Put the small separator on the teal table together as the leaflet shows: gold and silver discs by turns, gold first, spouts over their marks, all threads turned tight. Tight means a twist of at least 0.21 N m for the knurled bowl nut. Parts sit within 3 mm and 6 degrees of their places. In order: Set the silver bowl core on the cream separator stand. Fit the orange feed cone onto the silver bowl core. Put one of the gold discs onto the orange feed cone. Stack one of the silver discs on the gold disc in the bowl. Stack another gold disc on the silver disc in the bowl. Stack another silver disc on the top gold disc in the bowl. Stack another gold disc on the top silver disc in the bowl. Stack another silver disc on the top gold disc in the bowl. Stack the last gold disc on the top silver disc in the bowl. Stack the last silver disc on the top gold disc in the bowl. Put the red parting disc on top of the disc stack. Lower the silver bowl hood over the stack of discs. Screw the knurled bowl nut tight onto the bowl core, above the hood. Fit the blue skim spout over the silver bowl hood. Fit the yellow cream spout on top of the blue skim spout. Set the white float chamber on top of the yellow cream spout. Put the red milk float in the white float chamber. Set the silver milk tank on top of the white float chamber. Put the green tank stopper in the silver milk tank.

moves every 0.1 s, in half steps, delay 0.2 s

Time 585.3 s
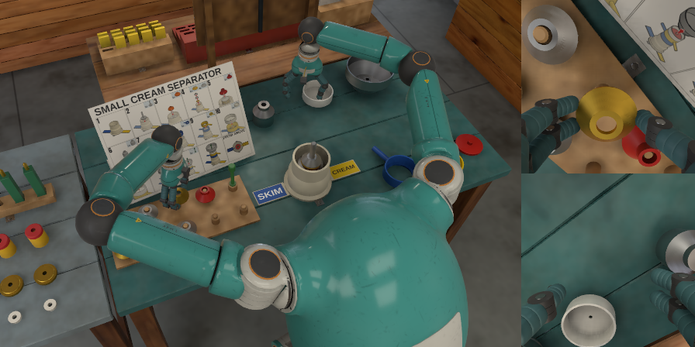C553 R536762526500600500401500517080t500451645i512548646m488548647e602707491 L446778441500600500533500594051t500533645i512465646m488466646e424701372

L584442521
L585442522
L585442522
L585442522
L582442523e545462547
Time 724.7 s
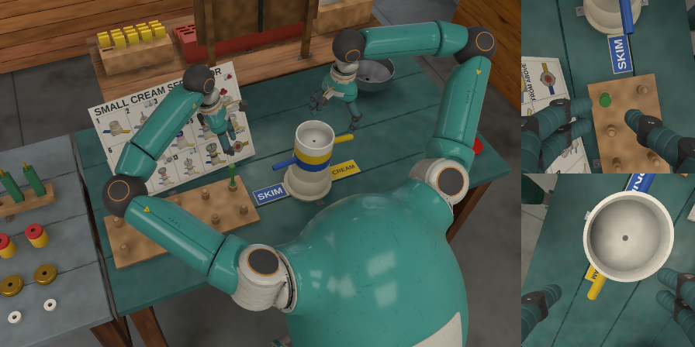C553 R552728469500600500423499564087t500448645i512552647m488552647e626677475 L481741455525597504518500402030t500524646i512477646m488477647e430710392

R603490528t500506500i500488500m500488500
R602504527t500509500i500488500m500488500
R597520526t500509500i500488500m500488500
R594534527t500510500i500488500m500488500
R592544527t500512500i500490500m500490500
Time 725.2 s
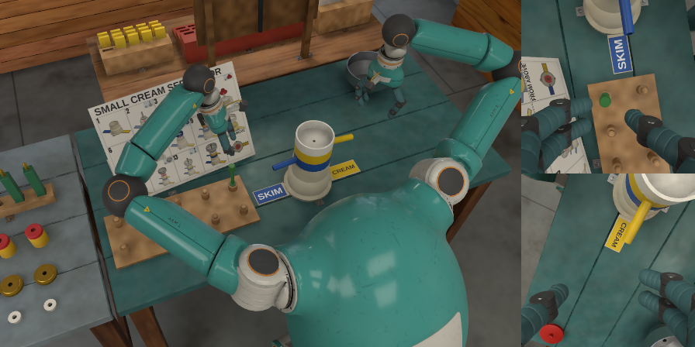C553 R580724477499600500423499564063t500455645i512535647m488535647e650688467 L481741455525597504518500402030t500524646i512477646m488477647e430710392

R592550527t500512500i500495500m500495500
R590552526t500512500i500496500m500496500
R588552525t500501500
R588550525t500504499i500494499m500494499e540540442
R588550525t500502500i500499500m500499500
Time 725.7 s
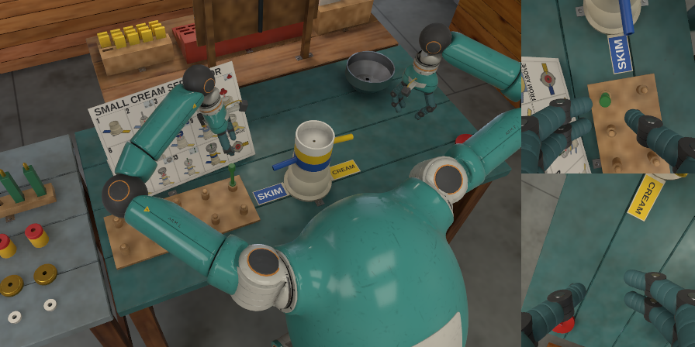C553 R605737484500600500423500564033t500472645i512523647m488522647e668702452 L480741455525597504518500402030t500524646i512477646m488477647e430710392

R588552525t500506499i500497499m500497499
R590552526t500502500i500502500m500502500e524514443
R590552526t500502500i500499500m500499500
R588552525t500501501i500502501m500502501
R588552525
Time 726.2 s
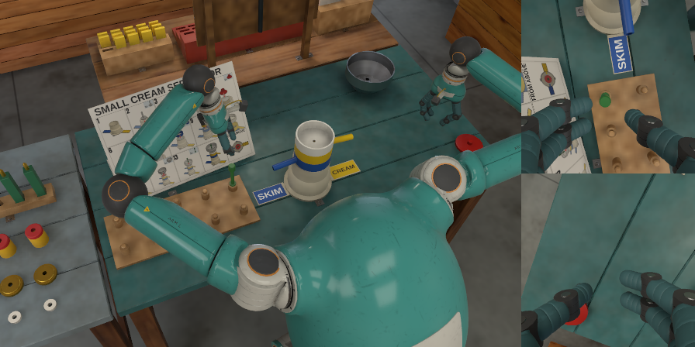C553 R630751490500600500423500564025t500477645i512519646m488519646e677710436 L480741455525597504518500402030t500524646i512477646m488477647e430710392

R588550525e507512473
R590552526i500501500m500501500e505514484
R590552526e503510490
R590550526500500500500e502506494
R582546523
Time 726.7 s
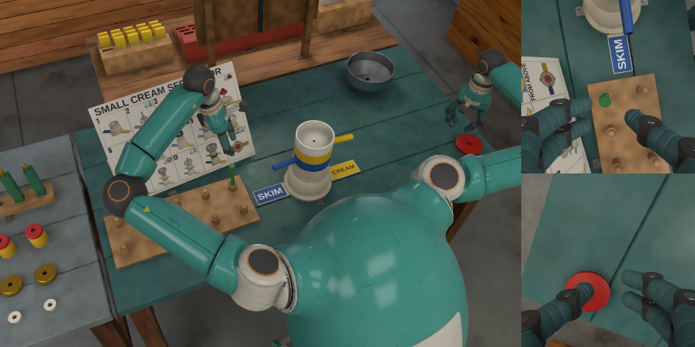C553 R655765497500600500423500564026t500478646i512521647m488520647e680713428 L480741455525597504518500402030t500524646i512477646m488477647e430710392

R549528514
R516510505
hold
R498500499
hold
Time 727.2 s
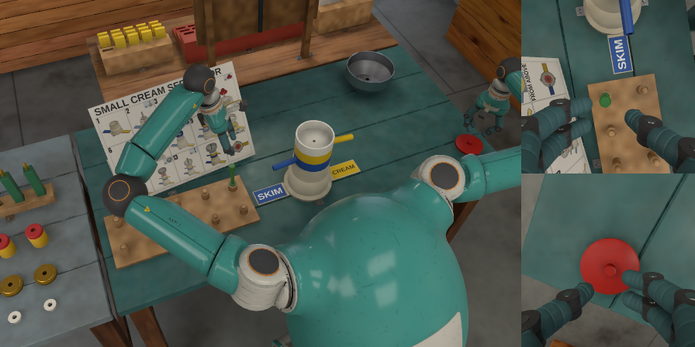C553 R671775502500600500423500564026t500478646i512521647m488521647e680713428 L480741455525597504518500402030t500524646i512477646m488477647e430710392

R500500500
R500520500
R500556503
R500570503e495482514
R500554500e495474511
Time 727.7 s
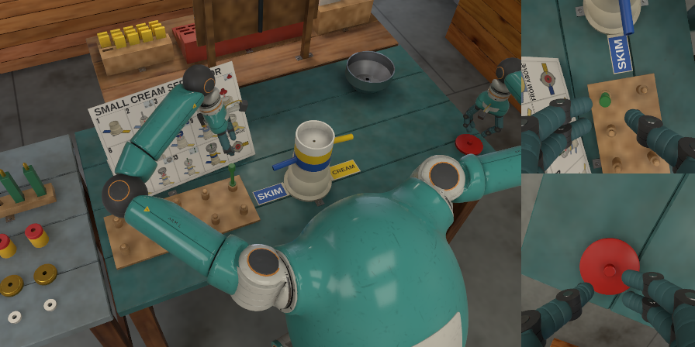C553 R671776501500600500423500564026t500478646i512521647m488521647e680713428 L480741455525597504518500402030t500524646i512477646m488477647e430710392

R500530497e496482509
R500512500
hold
R500500500
hold
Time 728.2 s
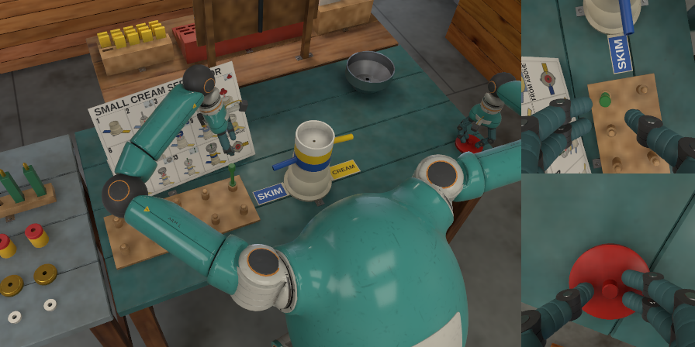C553 R671788502500600500423500564026t500478646i512521647m488521647e679709431 L480741455525597504518500402030t500524646i512477646m488477647e430710392

R500498500
hold
R500498503
hold
hold
hold
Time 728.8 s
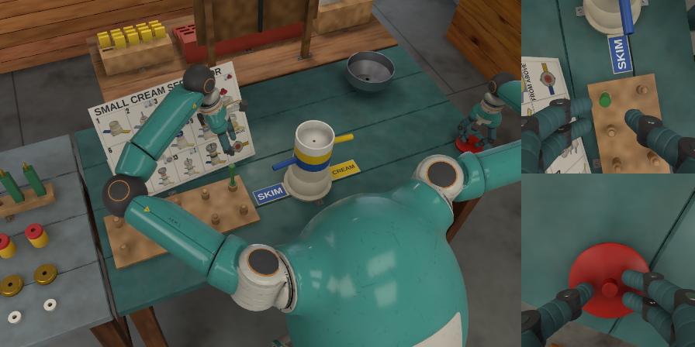C553 R671788502500600500423500564026t500478646i512521647m488521647e679709431 L480741455525597504518500402030t500524646i512477646m488477647e430710392

Rt500506500i500495500m500495500
hold
Rt500506500i500495500m500495500
Rt500506500i500494500m500494500
Rt500506500i500495500m500495500
Rt500506500i500494500m500494500
Rt500501500i500494500m500494500
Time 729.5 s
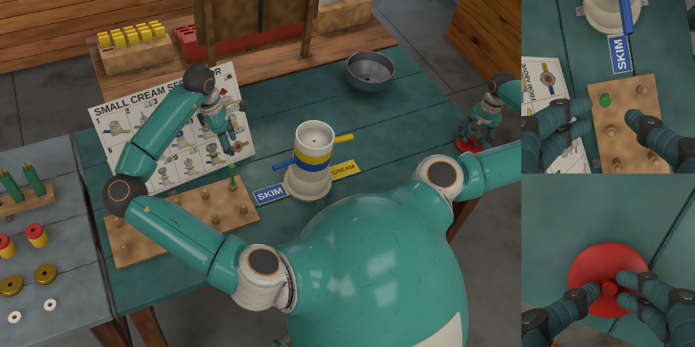C553 R671788502500600500423500564015t500484646i512516647m488516647e679709431 L480741455525597504518500402030t500524646i512477646m488477647e430710392

Rt500503499i500498499m500498499
Rt500507497i500496498m500496498
Rt500511495i500495497m500495497
R497484498i500494497m500494497
R492456497t500510496i500493497m500492497
R471438492
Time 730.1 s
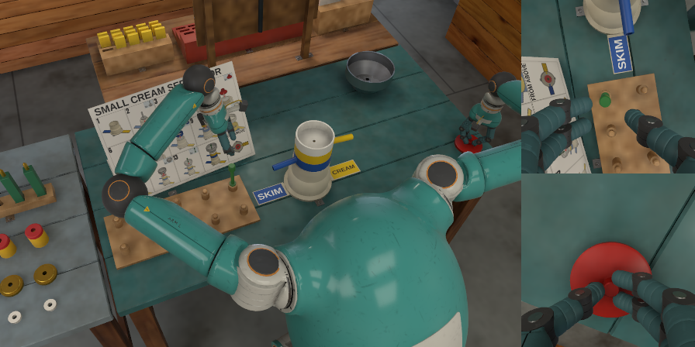C553 R671788502500600500423500564006t500489646i512512647m488512647e679709431 L480741455525597504518500402030t500524646i512477646m488477647e430710392

R439436483
R418438477500498500500e502498487
R414442475e501500496
R414440475e499498504
R414440475e495496516
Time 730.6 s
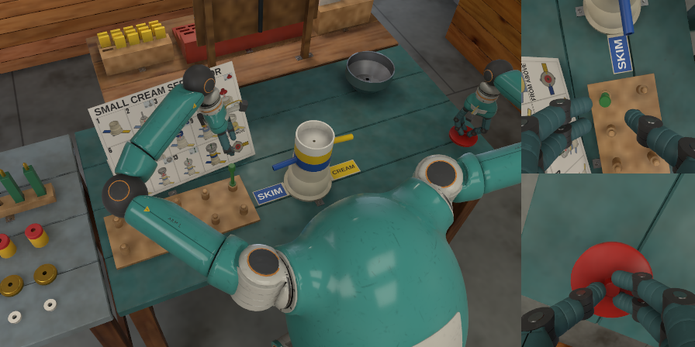C553 R659773499500600500423500563005t500489645i512511647m488512647e679708427 L480741455525597504518500402030t500524646i512477646m488477647e430710392

R412442475
R412442475
R412440475
R414440475
R414442475e478488554
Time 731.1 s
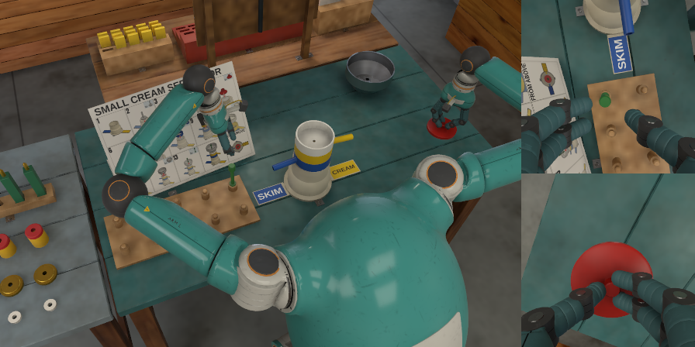C553 R638758493500600501422500563005t500489645i512511647m488512647e678706431 L480741455525597504518500402030t500524646i512477646m488477647e430710392

R413442477e473488562
R413440477e467482565
R413440474e458476568
R413440474
R413442477
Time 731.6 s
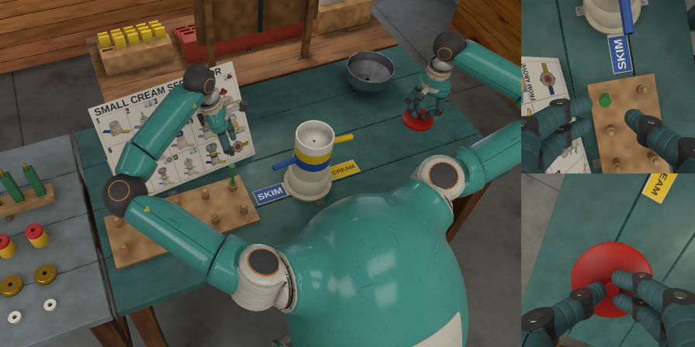C553 R612740485500600500422500563005t500489645i512511647m488512647e672702446 L480741455525597504518500402030t500524646i512477646m488477647e430710392

R412444475
R408448473
R406460473
R401474473e416460550
R400492472500500500500
